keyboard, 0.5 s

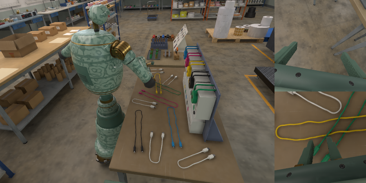R 105 762 1284, 53 85 2, 5 -1 -100, 32. L -414 637 1673, 42 75 51, 77 0 -64, 110. Base. Camera 1674, -3 58 81, 100 5 0

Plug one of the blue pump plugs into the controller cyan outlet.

R> d35 r5 s126 e16 l7
